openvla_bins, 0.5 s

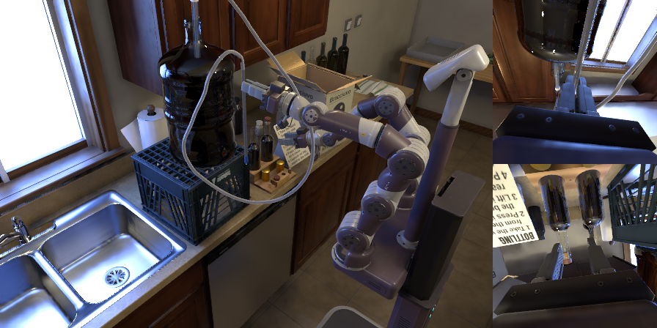R 166 -109 1679, -78 -1 62, -55 49 -68, 44. L 3 -233 1154, -85 -42 32, -51 50 -70, 9. Base. Camera 2012, -1 -82 -57

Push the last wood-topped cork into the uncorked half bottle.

137 210 131 129 114 118 112 128 128 128 128 128 128 0 128 128 128
